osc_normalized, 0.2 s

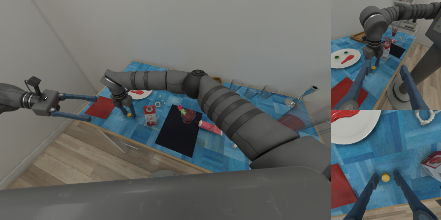R 474 186 16, 0 0 -100, -49 -87 0, 48. L 404 303 181, 6 -91 -41, -100 -6 0, 92. Camera 93 -5 567, 58 -4 -81, -7 -100 0

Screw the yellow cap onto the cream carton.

[0.000, 0.001, 0.000, -0.011, 0.000, 0.000, 0.87, 0.000, 0.000, 0.000, 0.000, 0.000, 0.000, -0.48]
